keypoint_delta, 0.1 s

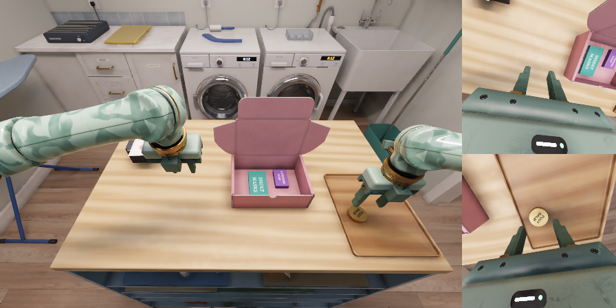R 365 476 269, 0 100 1, 100 0 -1, 54. L -118 388 315, 0 97 26, 100 0 0, 34. Base. Head 0 47. Camera 555, 0 73 68, 100 0 0

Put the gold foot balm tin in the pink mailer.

R499533499494500499508500499 L500500500 B500500500
